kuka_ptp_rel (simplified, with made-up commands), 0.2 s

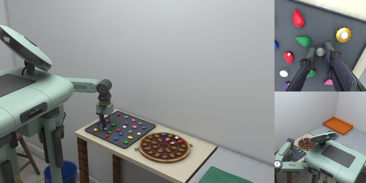R joints -56 101 77 130 73 93 97, 576 -67 25, 0 0 -100, -13 99 0, 18. Torso joints 546. Base. Camera -656 -950 913, 80 44 -41, 49 -87 2

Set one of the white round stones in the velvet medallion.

PTP_REL {A1 0.01, A2 0.13, A3 -0.26, A4 -0.11, A5 -0.26, A6 0.15, A7 0.04}
GRIP(15.0)
